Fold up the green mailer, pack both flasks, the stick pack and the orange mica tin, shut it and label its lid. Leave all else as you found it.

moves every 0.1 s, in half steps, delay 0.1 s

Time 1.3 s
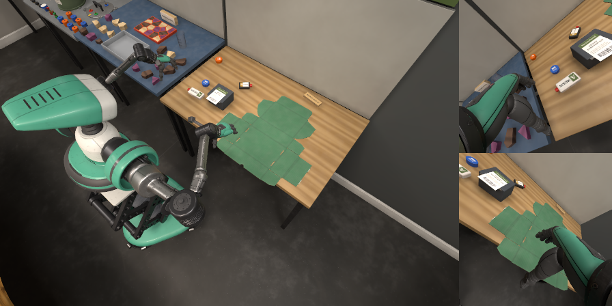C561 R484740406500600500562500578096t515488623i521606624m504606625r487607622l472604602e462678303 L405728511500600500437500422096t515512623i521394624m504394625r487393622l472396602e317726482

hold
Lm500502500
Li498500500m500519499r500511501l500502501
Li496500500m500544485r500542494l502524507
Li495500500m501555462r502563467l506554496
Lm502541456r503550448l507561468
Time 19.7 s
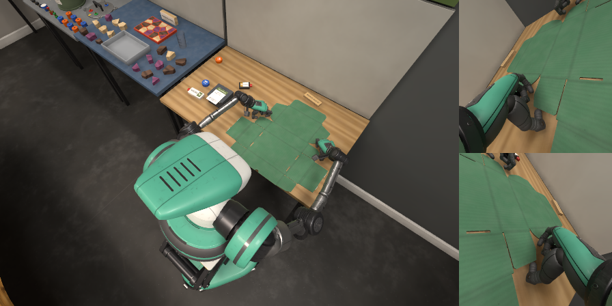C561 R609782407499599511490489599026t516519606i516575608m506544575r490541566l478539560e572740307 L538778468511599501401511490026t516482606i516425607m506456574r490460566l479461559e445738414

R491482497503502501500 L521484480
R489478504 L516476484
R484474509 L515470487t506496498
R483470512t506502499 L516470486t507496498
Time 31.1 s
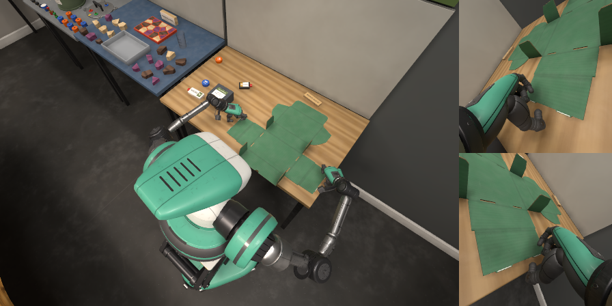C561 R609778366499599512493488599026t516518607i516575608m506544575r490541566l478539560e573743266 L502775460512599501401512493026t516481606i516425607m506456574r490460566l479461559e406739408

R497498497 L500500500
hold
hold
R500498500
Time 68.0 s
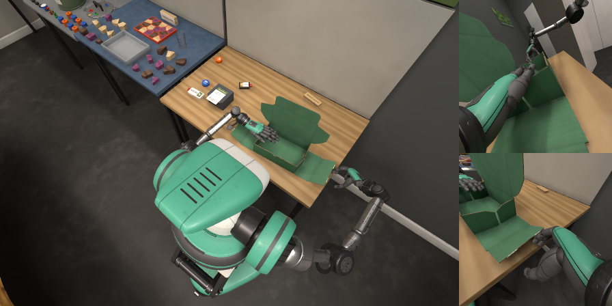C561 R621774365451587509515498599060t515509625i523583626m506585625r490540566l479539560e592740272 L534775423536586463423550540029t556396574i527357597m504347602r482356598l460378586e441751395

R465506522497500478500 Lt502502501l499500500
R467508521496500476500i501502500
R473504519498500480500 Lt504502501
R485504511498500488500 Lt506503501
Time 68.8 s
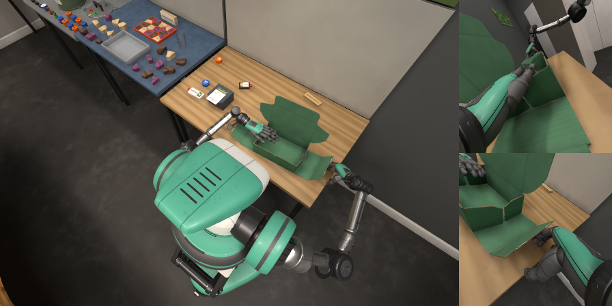C561 R614775369467594507515498599061t515509625i524585626m506585625r490540566l479539560e591741268 L534775423536586463423550540030t557397574i527357597m504347602r482356598l460377585e441751395

R490504509499500490500 Lt498501502
R483506512496500482500e503494491 Lt498501502
R477508514495500478500 Lt499501502
R479506513497500478500i500499499 Lt499501502
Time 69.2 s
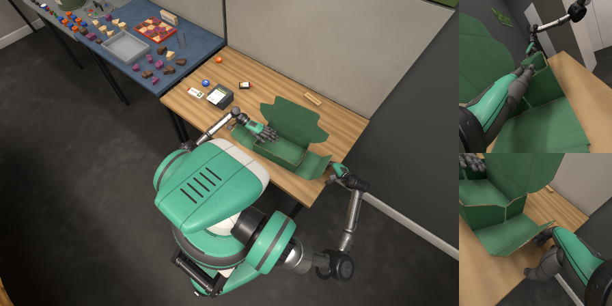C561 R612776371477597505515498599061t515509625i524585626m506585625r490540566l479539560e592740267 L534775423536586463423550540029t554396574i527357597m504347602r482356598l460377585e441751395

R485506511497500484500 Lt499501502l500501502
R490500508501496491500 Lt498500502
R494482506508484493500 Lt498500502
R495468504515472493500 Lt497500501l500503503
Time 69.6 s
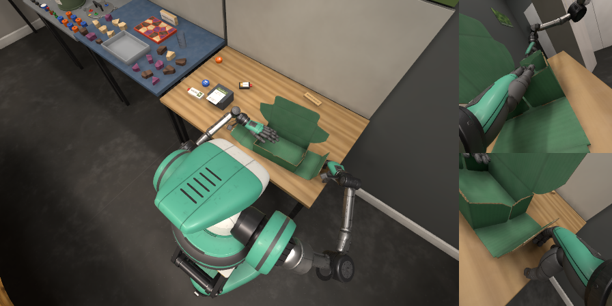C561 R610775372485599506510495599060t515509625i524584625m506585625r490540566l479539560e592740266 L534775423537586464423550540029t554396575i527357597m504347602r482356598l460376585e441751395

R493460504517468494500 Lt499501501l500504504
R488462508517466494500i500501501 Lt499501501l500503503
R485464511518466496500 Lt497500502l499500500
R480468515518466498500 Lt498500502l499499499
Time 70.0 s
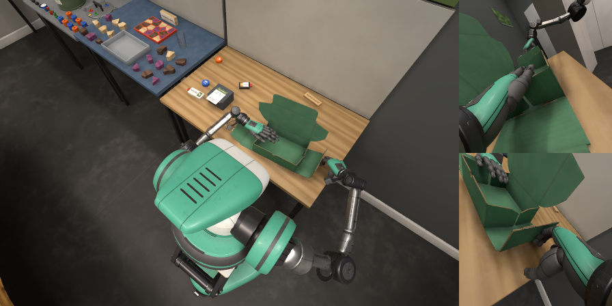C561 R608767374487598516487483598060t515509625i523583625m506585625r490540566l479539560e592739267 L534775423537586463423550540029t553396574i527357597m504347602r482356598l460379587e441751395

R477472518519466500500i502502500 Ll499499499
R473476521519466500500 Lt495499502l500499499
R470480525517466501500i502504500
R468484525518466503500 Lt500501501l500500499
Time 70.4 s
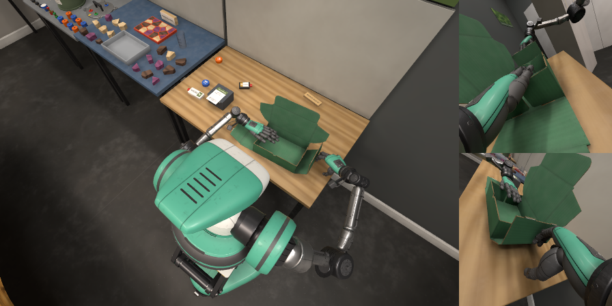C561 R602762378482595525464470588060t515509625i523583625m506585625r490540566l479539560e591741271 L534775422537586464423550540027t550394575i527357597m504347602r482356598l460376584e441751395

R467490528518468505500i502503500 Ll500500499
R466496530516468505500 Lt502502501l500501501
R464500531515468506500 Lt502501501
R462504531515468508500 Ll499501501
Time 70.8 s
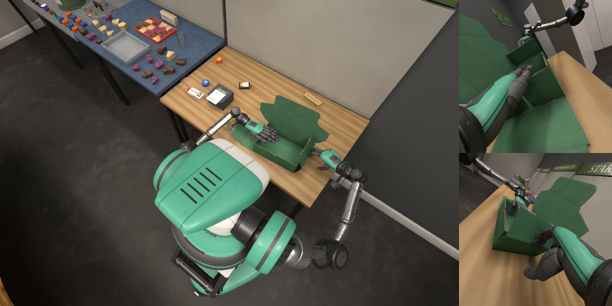C561 R595759383471590532447458573061t515509625i525585625m506585625r490540566l479539560e590744280 L534775423536586463423550540027t549394574i527357597m504347602r482356598l460376583e441751395

R463510533515468508500i500502500 Lt501501502l499502502
R461512534515468508500
R450508533514468510500 Lt502502502l500502502
R449504530511472509500i500504500 Ll500502502
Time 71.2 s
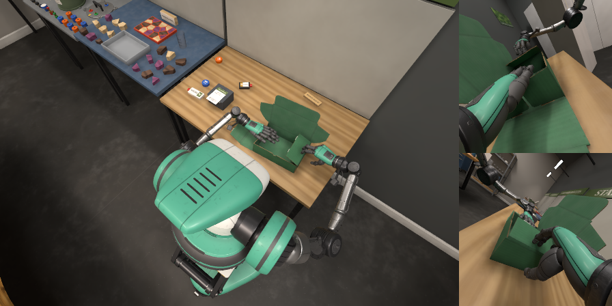C561 R585760389458584534435446554061t515509625i524586625m506584625r490540566l479539560e587746291 L534775423536586463423550540027t550394575i527357597m504347602r482356598l460377584e441751395

R468502517506484504500i499500500 Lt503502501l500502503
Ri499498500 Lt504502501
R501504502
Lt503502501l499501501
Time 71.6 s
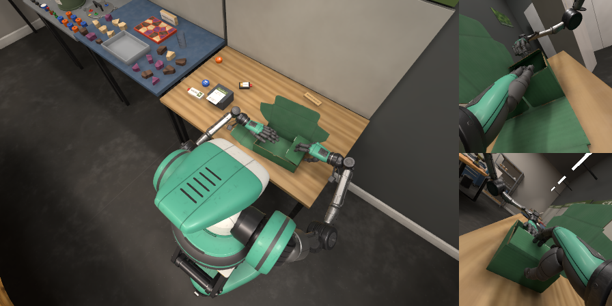C561 R581760391453582534433442547061t515509625i524585625m506585625r490540566l479539560e585747295 L534775423536586464423550540028t551395574i527357597m504347602r482356598l460378586e441751395

hold
hold
R501502502500500500500 Lt502501501
Rm500499501 Lt501501501
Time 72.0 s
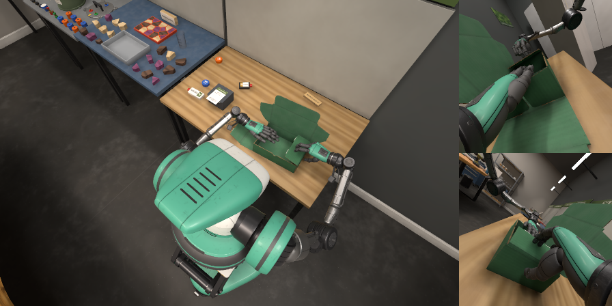C561 R581760391453582533433443547061t515509625i524585625m506585625r490540566l479539560e585747295 L534775423536586464423550540028t550395574i527357597m504347602r482356598l460378585e441751395

R499504504499500498500t500504500i500495500m500495501 Ll499500501
R499506509500500494500m500495500 Lt500501501
R497508509501502489500i500495500m500495500
R497512505502506487500t500503500i500495500m500494500 Lt501501501l499500500
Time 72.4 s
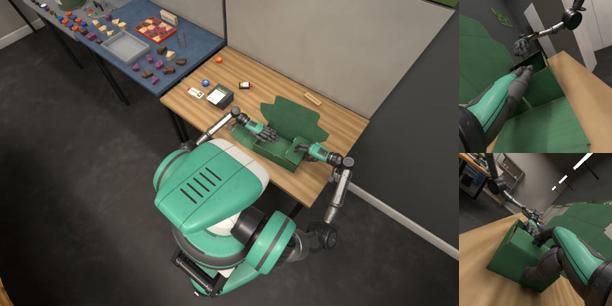C561 R581760392457583534431445547054t515513625i524580625m506582626r490540566l479539560e585747295 L534775423537586464423550540028t548395574i527357597m504347602r482356598l460376584e441751395

R500514500503510482500t500503500i500495500m500495500 Lt503501501l500501501
R502514499502510480500t500504500i500499500m500499500 Lt502501501
R502514499504508480500t500504500i500501500 Lt503501501
R502516499505508482500t500504500 Lt501501501
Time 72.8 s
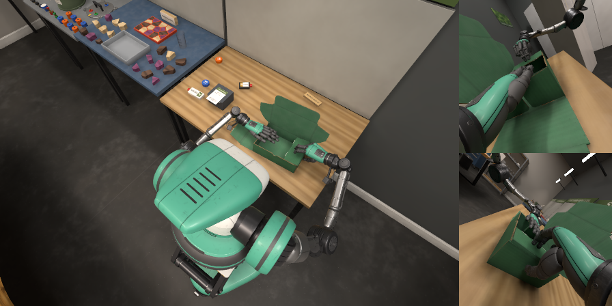C561 R581762392468587538428452550049t515516625i524579626m506579626r490540566l479539560e585748291 L534775423536586464423550540027t549394574i527357597m504347602r482356598l460376584e441751395

R502514499505508482500t500505500
R502514499505508482500t500505500e506498473 Lt501501501l499502502
R500514500504506480500t500505500i500499500
R501514497504506480500t500505500i500499500
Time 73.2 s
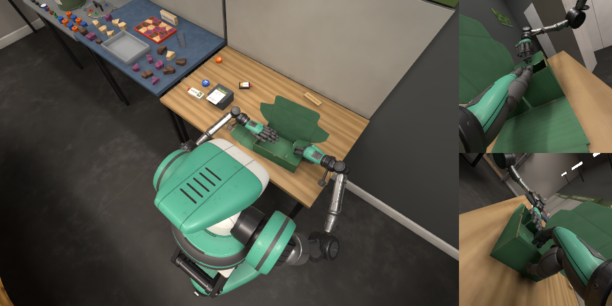C561 R582765391484589543424461552044t515522625i524581625m506580626r490540566l479539560e586748284 L534775423536586464423550540027t549394574i527357597m504347602r482356598l460377585e441751395

R501514497504506480500t500505500
R502514499505506482500t500505500i500499500 L497518499
R502514499505506482500t500505500i500499500 Ll500501501
R502514499504506480500t500505500 L499516498
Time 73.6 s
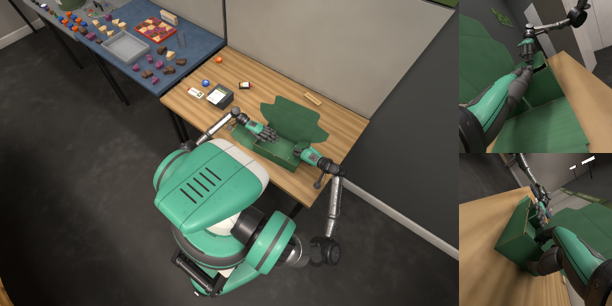C561 R582767391498589546422470554038t515528625i524582625m506580626r490540566l479539560e586748280 L534775423536586463423550540027t549394574i527357597m504347602r482356598l460377585e441751395

R501514497504504480500t500504500i500499500 L499514498
R501512497505504482500t500504499i500499500 L499512498
R503510497504502486500t500504499i500499500 L499510498
Rt500504500i500499500 L499508498
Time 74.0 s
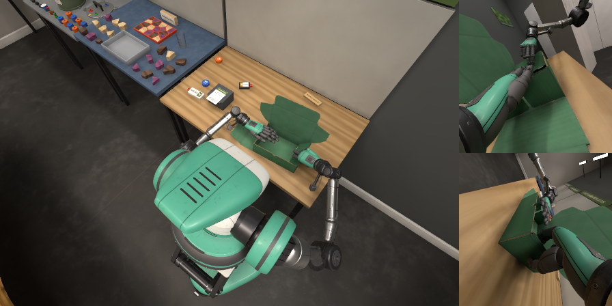C561 R583769390510587549420478556034t515533624i524583625m506580626r490540566l479539560e586748276 L534775423536586463423550540028t549395574i527357597m504347602r482356598l460378586e441751395

Rt500502500i500499500 L499508498
Rt499502500i500499500
R501502502t499503500 L499508498
hold
Rt500503500
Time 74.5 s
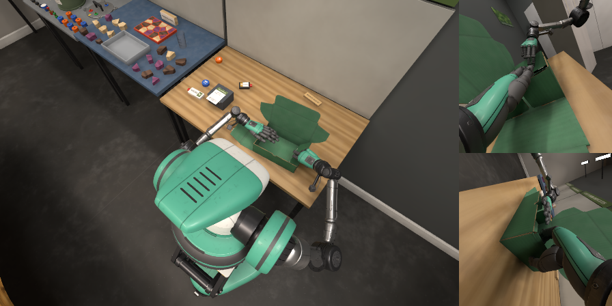C561 R583769390511586549420479555030t515537625i524583625m506580626r490540566l479539560e586748276 L534775423536586463423550540028t550395575i527357597m504347602r482356598l460378586e441751395

Rt501507497i499495500m500494499r500500499l500500499
Rt502518492i499489499m500488497r500500497l500500497
R501504502t504527486i499483498m500484495l501500497 Ll499500500
R498504501r500500497
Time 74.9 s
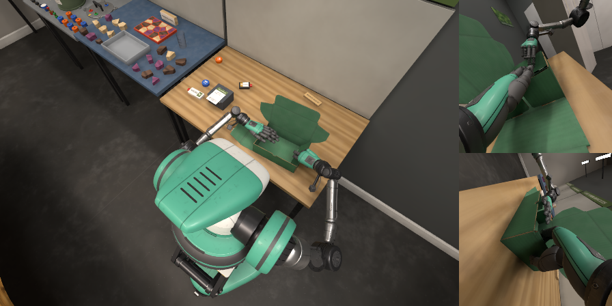C561 R584770390511586549420479556019t515542622i523577625m507575625r490540564l479539558e586748276 L534775423536586463423550540028t550395575i527357597m504347602r482356598l460378585e441751395

R498504501t503524488m499487496r500500497l501501497
R499506503i499489498m499488497 Ll501500500
R499508503t503523489r500500497 Ll501500500
R499510503l500500498 Lt501500500
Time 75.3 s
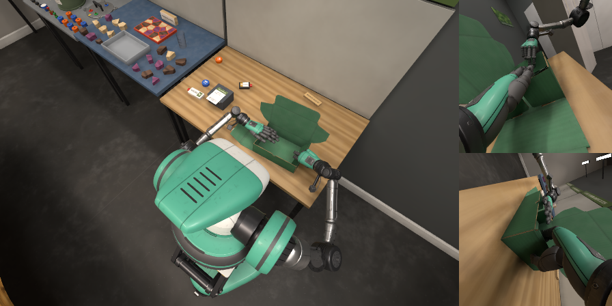C561 R584770390512586549419479555017t515543622i524575625m506574624r490541561l479540555e586748275 L534775422536586463423550540028t550395575i527357597m504347602r482356598l460377585e441751395

Ri499490498r500500497l500500498
Ll500500501
Rt504523489r500501497l500501498
hold
Ll500502503
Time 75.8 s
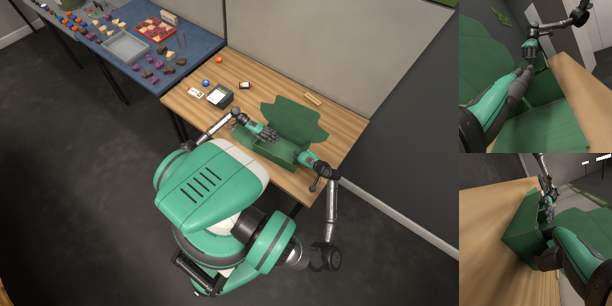C561 R584770390512586550419479555017t515543622i524575625m506574624r490542558l479540552e586748275 L534775422536586463423550540028t551395574i527357597m504347602r482356598l460376584e441751395

R499512503497502499500r499501498l500501499 Ll500503503
R497516503496502495500 Ll500503503
R497522505494500494500 Ll500501501
R497528505494500494500 Ll499499499
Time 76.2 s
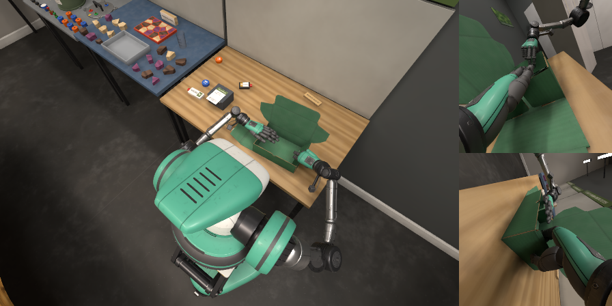C561 R584770390514586549419482556016t515543622i524575625m506573624r490543557l478542551e586748276 L534775422536586463423550540028t551395574i527357597m504347602r482356598l460379587e441751395

R497534505492500494500 Ll499499498
R497538505491500492500 Ll500499499
R495540504491500492500 Ll500499499
R495542504489500493500
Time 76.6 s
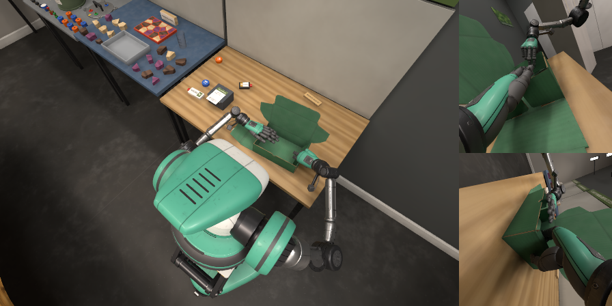C561 R584770390519586547419487557014t515544622i524573624m506571624r490543556l478542551e587747276 L534775422536586463423550540028t550395574i527357597m504347602r482356598l460377585e441751395

R495544504490500495500
hold
Ll501501501
hold
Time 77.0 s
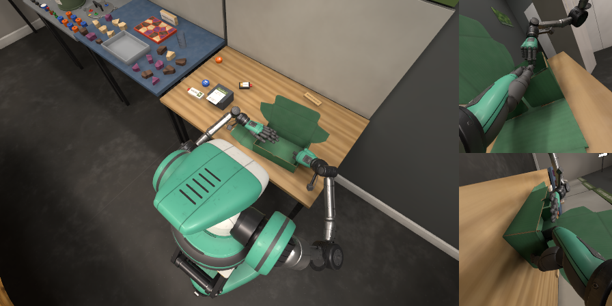C561 R584770390522586545418491557011t515544622i523570624m506569624r490544556l478542551e587747277 L534775422536586463423550540028t550395574i527357597m504347602r482356598l459376584e441751395

Lt501500500
hold
Ll500501500
Rt503518492i499497500m500495498
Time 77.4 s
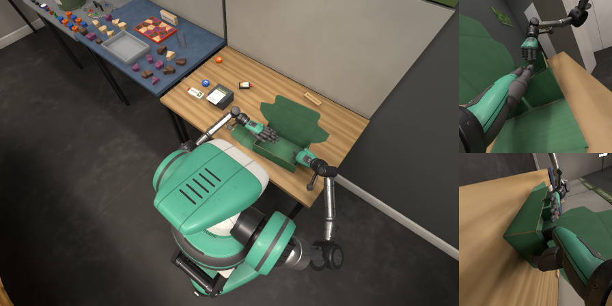C561 R584770390523586545418491557011t515544622i523570624m506569624r490544556l478542551e587747277 L534775422536586463423549540027t551395574i527357597m504347602r482356598l460377584e441751395

Rt502514494i499500500m500498499 Lt499500500
Rt502511496i500501501m500499500 Ll500499499
Rt502509497i500502500m499500500
R495544504492498501500t501508497i500502500 Lt502501501l500499499
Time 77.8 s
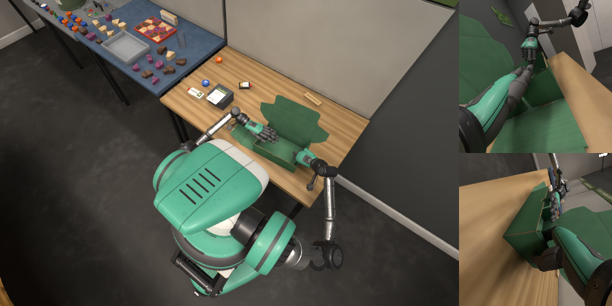C561 R584770390523586545418491557012t515543622i523571625m506570624r490544556l478542551e587747277 L534775422536586463423549540027t550394574i527357597m504347602r482356598l460377584e441751395

Rt501507497i500502500m500501500
Rt501507498 Ll500500501
Ri500501500
Rt501507498i500501500 Lt499500500l500501502
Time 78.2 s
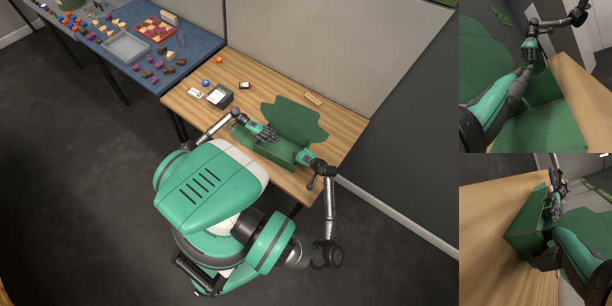C561 R584770390523587545418492557016t515541623i523573625m506572624r490544555l478542551e587747278 L534775422536586462423549540028t551395574i527357597m504347602r482356598l460376583e441751395

Ll500503504
R501540502
Ri500501500 Lt499500501
Lt498500501l501502502
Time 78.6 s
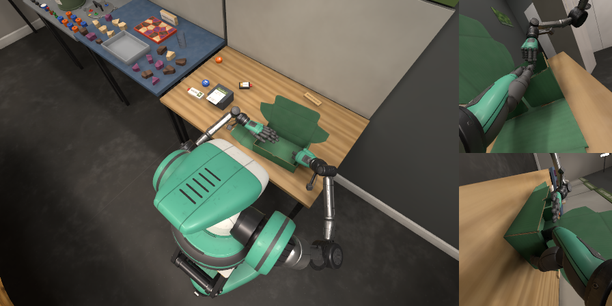C561 R584771390523587545418492557017t514540623i523574625m506571624r490544555l478542551e587747278 L534775422536586463423550540028t551395574i527357597m504347602r482356598l460378586e441751395

R503504503498500501500 L504504505l501502502
hold
Rt502509497i500498500m500498500 Ll500501500
Ll499500499
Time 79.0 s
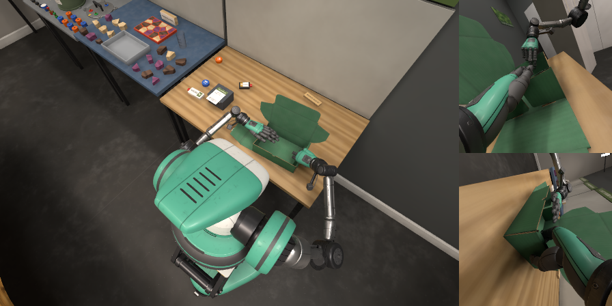C561 R584771390523587544418492557017t515541623i523575625m506572624r490543556l478542551e587747277 L534774423536586463423550540027t549394575i527357597m504347602r482356598l461379588e441751395

Ll499498498
R501514504501500502500 Ll499498498
R501526504t500509497
R501536504501502502500 Ll500499499
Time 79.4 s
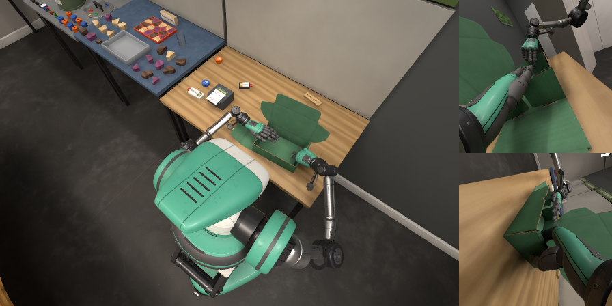C561 R584771390522586545418492556016t515541623i523573625m506571624r490543556l478542551e587747277 L534774423536586463423549540027t549394575i527357597m504347602r482356598l460378586e441751395

R501540504t501509497
Lt500499500
hold
hold
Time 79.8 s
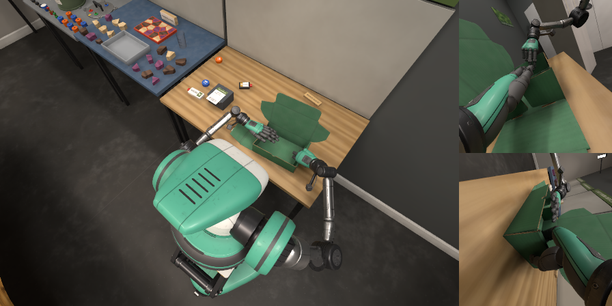C561 R584771391523585547418491557016t515541623i523573625m506570624r490544556l478542551e587748277 L534774422536586463423550540027t550394574i527357597m504347602r482356598l460377584e441751395

R503534501t502516494i500496499m500496498 Lt500501500
R503526501t503525488i499491498m499491497r500499501 Lt499500500l501501501
R503518501t503527487i499491498m499490497r500499500 Lt501501500
R501514502t504527487i499491499m500490497 Lt504502500
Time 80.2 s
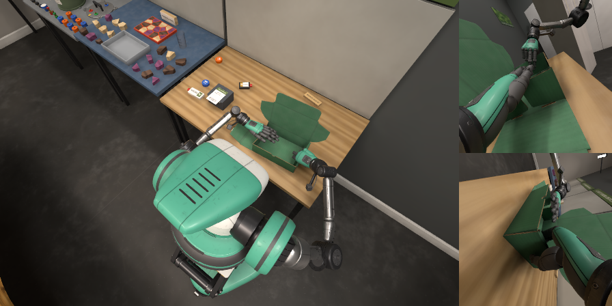C561 R584771391523586546418491557013t515542623i523570624m506570624r490544557l478542551e587747277 L534774423536586463423550540027t550394574i527357597m504347602r482356598l460377585e441751395

R501510502
Ri500492498 L500506500t503501501
R501508502 Lt503501501
Rt504527486m499491497 Lt501501501l499500501
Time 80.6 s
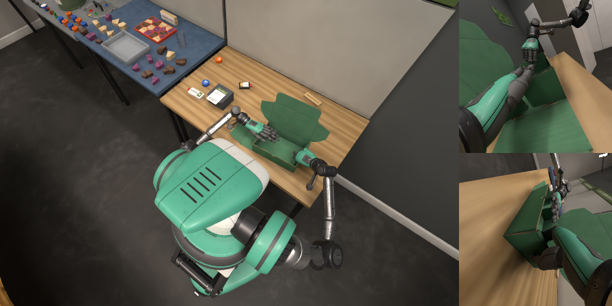C561 R584771391523586546418492557011t515543623i523568624m507568624r490544557l478542551e587747277 L534774423536586463423549540028t553395574i527357597m504347602r482356598l461377585e441751395

R501506502 Lt498500500
Lt497499500
Ri499495499 Lt497499500l500502502
Ll500503503
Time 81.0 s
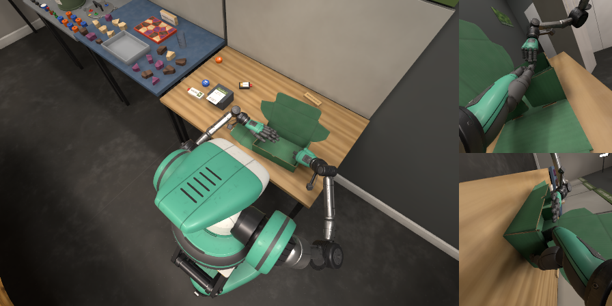C561 R584771391523586545418492557009t515543623i523568624m506568624r490544557l478542551e587747277 L534774423536586463423549540028t551395574i527357597m504347602r482356598l460377586e441751395

Rt503527486 Lt498499500
R500510500 Lt498499500l500500499
R501516502 Ll500499498
R501522502 Lt499500500l500498497
R501526502 Lt501501501l500499499
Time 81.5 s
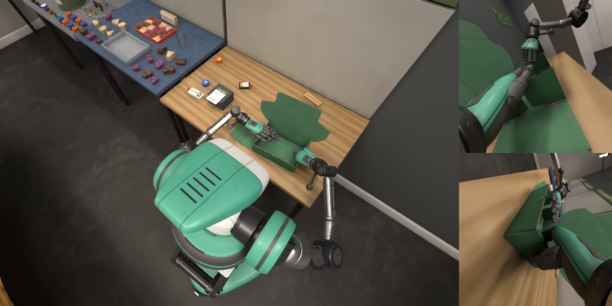C561 R584771391523586546418492557009t515543623i523568624m506568624r490544557l478542551e587747277 L534774423536586463423550540027t550394574i527357597m504347602r482356598l460378585e441751395

R500532500 Lt501501501
R500538500i500494499r500499499 Lt502502501
R500540500
R500542500 Lt501501501
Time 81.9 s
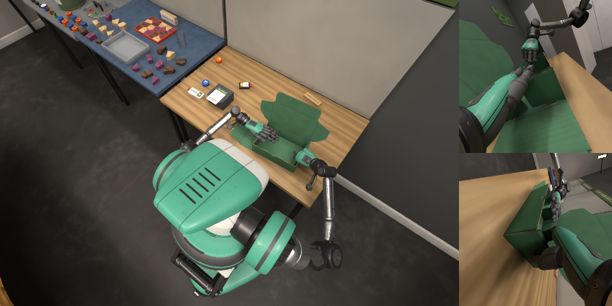C561 R584771391523585547418491557009t515543623i523567624m506568624r490544557l478542551e587747277 L534774422536586462423550539028t550395574i527357597m504347602r482356598l460378585e441751395

Rt503526486
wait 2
R502544499t503522490i499497499m500494498 Ll500500501
Rt502518492i500499499m500496498 Lt500500499
Rt502515494i500501500m500498499 Ll500500501
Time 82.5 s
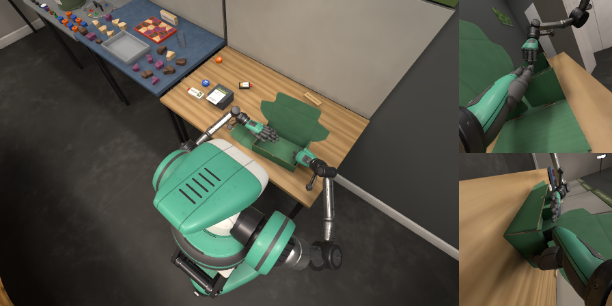C561 R584771391523585547418491557010t515543623i523568624m506568624r490544557l478542551e587748277 L534774422536586462423550539028t551395575i527357597m504347602r482356598l460377585e441751395

Rt501514494i500501500m500499499 Ll501501502
Rt501512495i500502500 Lt503501500l501503503
Rt501511496m500499500 Lt502501501
Ri500502500 Lt503501501l500501500
Rt501510496 Ll499498498
R502546499m500500499 Lt501500501l499497496
Lt499500500
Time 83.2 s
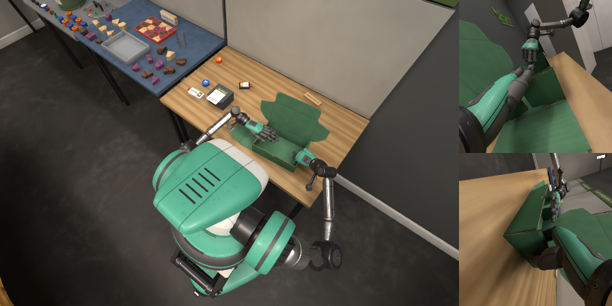C561 R584771391523585548418490557013t515542623i523571624m506568624r490544557l478542551e587748277 L534774422536586463423550540029t553396574i527357597m504347602r482356598l460378586e441751395

Rt501510497 Ll500499498
Ri500501501m500500501 Lt497499500
Rt501509497 Lt497499500
R502542499t501515494i500498500m500497500 Lt498499500
R502532499t503524488i499492498m500492497r500498500
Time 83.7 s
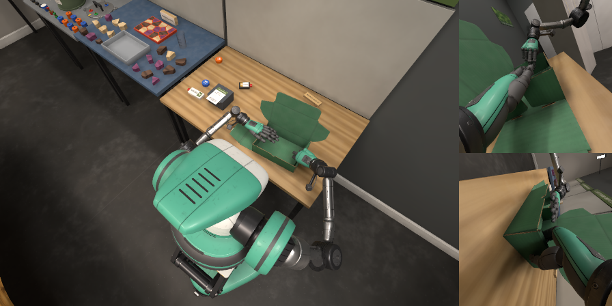C561 R584771391523585548418490557014t515542624i523572625m506569624r490544557l478542551e587748277 L534774422536586462423550540027t550394574i527357597m504347602r482356598l460376583e441751395

R502524499t503527486i499490498m500491496
R503518501t504529486i499491498m499489496r500499499 Lt499500501
R503514501 Ll500500501
R503510501
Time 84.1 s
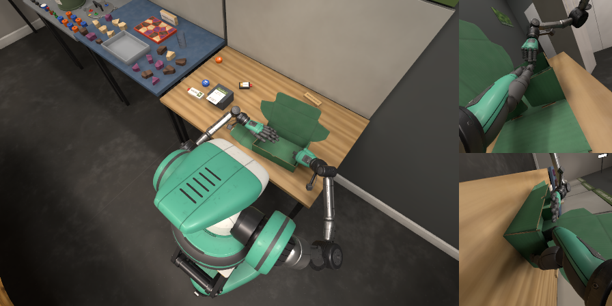C561 R584771391523586546418491557009t515544623i522567624m506567624r490544557l478542551e587747277 L534774422536586462423550540027t551394574i527357597m504347602r482356598l460376583e441751395

Lt499501501l500501502
R501508502i500493498 Lt500501501l500501501
Lt502501501
R500508500 Lt501501501l500501501
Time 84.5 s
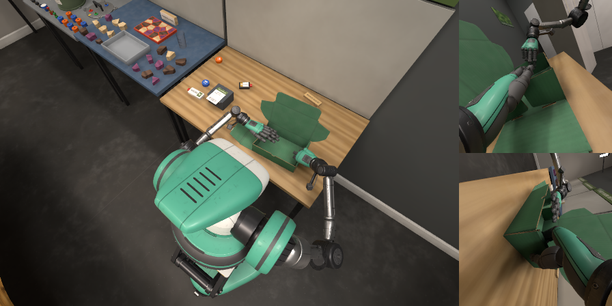C561 R584771391523586545418492557007t515544624i523566624m506566624r490544557l478542551e587747277 L534774423536586463423550540028t550395575i527357597m504347602r482356598l460377585e441751395

Rt503528485
Lt499500500
hold
R501510502t503524488i499497499m500494497
R501516502t502519491i500499500m500496498 Ll499499498
R501522502t501517493i500501500m501497499
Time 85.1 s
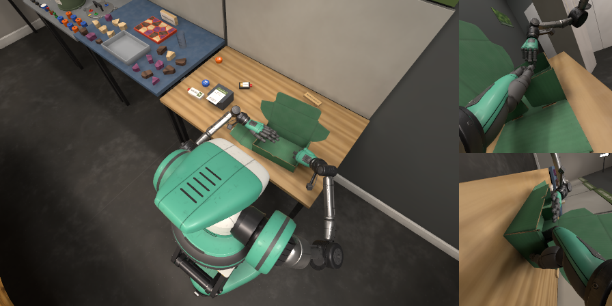C561 R584771391523586546418492557007t515544624i523566624m506566624r490544557l478542551e587747277 L534774423536586463423550540028t551395575i527357597m504347602r482356598l460378587e441751395

R501526502t501515494i500501500m500498499 Lt500500499l499499497
R501532502t501513494i500501500 Ll499498496
R502538499t501513495i500501500m500499499 Ll500498496
R502540499t501512496i500502501m500499500 Lt503501500l500497495
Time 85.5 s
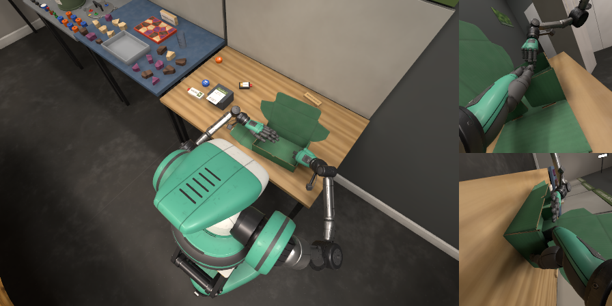C561 R584771391523585547418491557009t515543624i523567624m506567624r490545557l478542551e587747277 L534774423536586463423550540028t550395574i527357597m504347602r482356598l460378587e441751395

R502542499r499499499 Ll500497494
R502544499t501511496m500499500 Lt503501501l499496493
Ll499496493
Ll499497493
